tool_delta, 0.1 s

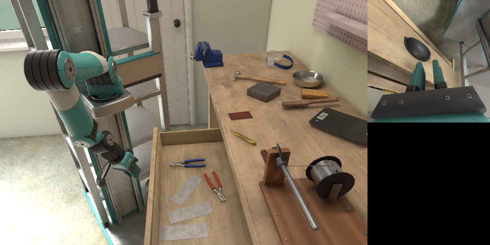R -227 689 706, 39 91 16, -83 28 48, 19. Camera 804, -3 56 83, 100 6 0

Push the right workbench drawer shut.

R489531526511484518500
